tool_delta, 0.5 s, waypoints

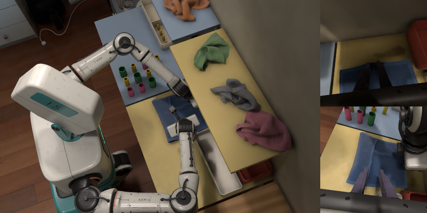R -27 1424 670, -7 85 52, 92 -14 36, 34. L 102 1496 811, 47 86 19, 37 0 -93, 21. Base. Camera 1515, -8 88 47, 100 9 0

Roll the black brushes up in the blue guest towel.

R500500500 L499504502500500499490 B500500500
